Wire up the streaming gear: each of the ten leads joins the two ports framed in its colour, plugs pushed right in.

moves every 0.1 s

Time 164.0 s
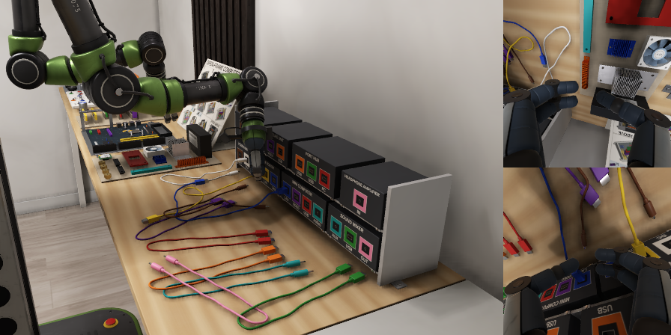C522 R509611516510599500501500600021t500481629i512519630m488519630e429547488 L440596595526595485463524590023t500521629i512481630m488481631e348551572

hold
hold
hold
R500505499
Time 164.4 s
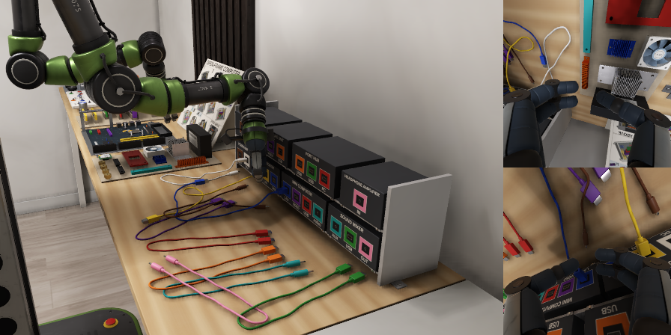C522 R509611515510599500502500600021t500481629i512519630m488519630e430547488 L440596595526595485463524590023t500521629i512481630m488481631e348551572

R501513498
R501524497
R501531497499501500500
R500535497
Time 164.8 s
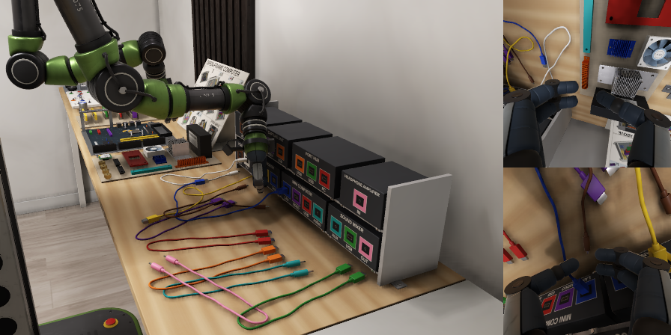C522 R510618515510599500502500600021t500481629i512519630m488519630e431547489 L440596595526595485463524590023t500521629i512481630m488481631e348551572

R499535498
R499531499500501499500
R499525500
R499518500
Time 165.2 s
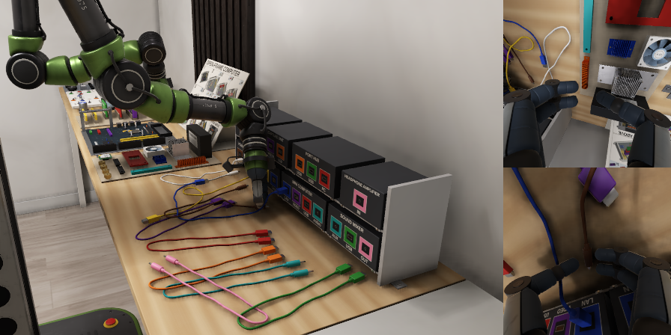C522 R510630514511599499504501600021t500481629i512519630m488519630e434545491 L440596595526595485463524590023t500521629i512481630m488481631e348551572

R499511500
R499505500
Rt500499501
Ri500500501
hold
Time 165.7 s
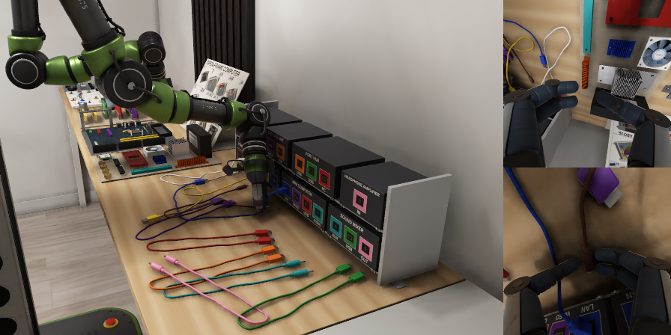C522 R510632514511599499504501600021t500481629i512518630m488519630e435545491 L440596595526595485463524590023t500521629i512481630m488481631e348550572

hold
R499500499t500499502
R499498499
R498498499
hold
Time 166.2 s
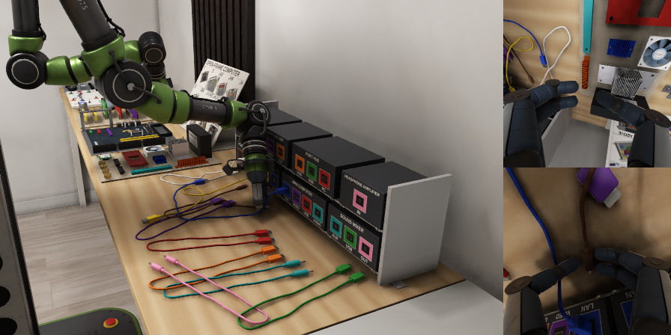C522 R510631514511599499504501600021t500481630i512519631m488519630e435545491 L440596595526595485463524590023t500521629i512481630m488481631e348551572

R497501499
R498503499
hold
hold
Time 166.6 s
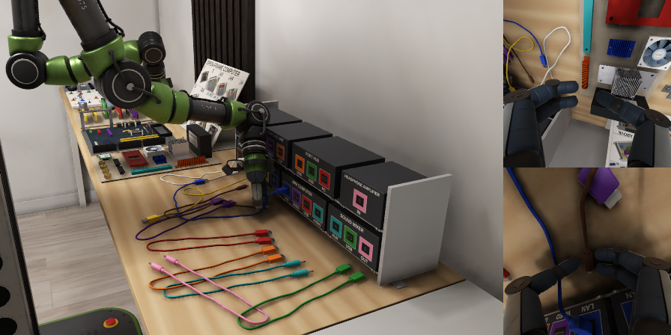C522 R510631514511599499504501600021t500481630i512519631m488519630e435545491 L440596595526595485463524590023t500521629i512481630m488481631e348550572

hold
Rt500504500i500496500m500496500
Rt500505500i500495500m500495500
R498502500i500495500
R498501500t500505500i500495500m500495500
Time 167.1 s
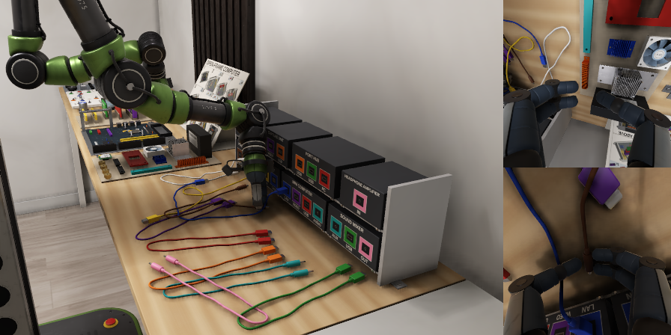C522 R510632514511599499504501600013t500485629i512514630m488515630e435545491 L440596595526595485463524590023t500521629i512481630m488481631e348551572

Rt500504500i500495500m500495500
Rt500504500i500495500m500495500
Rt500500501i500499500m500499500
Rt500505497i500496498m500496498
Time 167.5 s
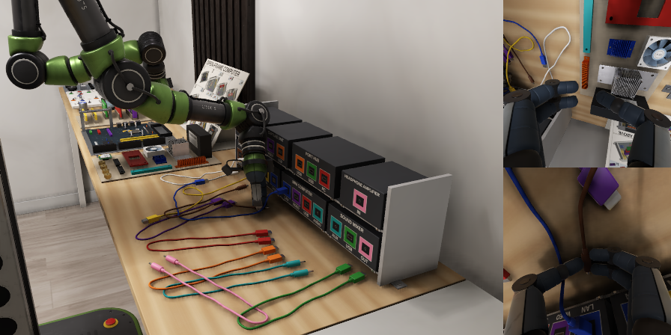C522 R510631514511599499504501600007t500487629i512511631m488511631e435545491 L440596595526595485463524590023t500521629i512481630m488481631e348551572

Rt500510494i500493496m500493496
Rt500513492i500490495m500490495
Rt500511493m500491495
hold
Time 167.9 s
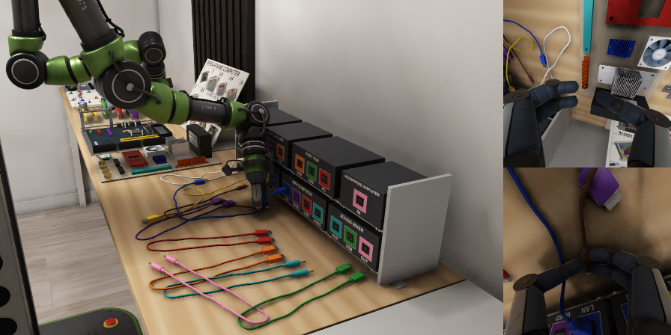C522 R510632514511599499504501600005t500489628i512511630m488511631e435545491 L440596595526595485463524590023t500521629i512481630m488481631e348551572

hold
R499495499500500499500
R498489500500500497500
R495478502500499489500
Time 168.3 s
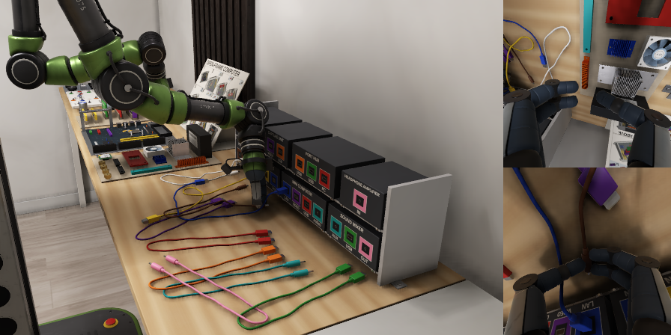C522 R509630514512599499504500600004t500489628i512511631m488511631e433546490 L440596595526595485463524590023t500521629i512481630m488481631e348551572

R491469505500498481500
R485461511500496477500
R479458517501494477500
R476463527502492484500
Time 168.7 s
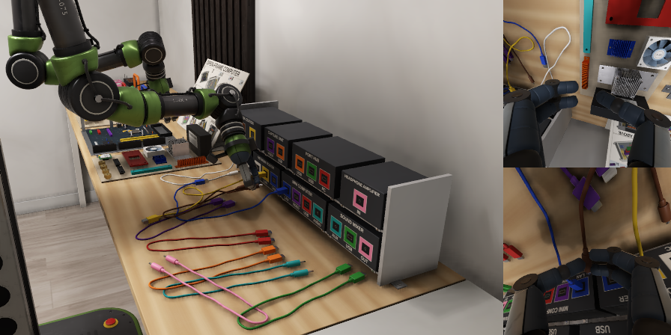C522 R506619517534594500500500600004t500489628i512511631m488511631e419550484 L440596595526595485463524590023t500521629i512481630m488481631e348551572

R474472536502491491500
R475481544503490496500
R475489547503489499500
R475492548503489500500
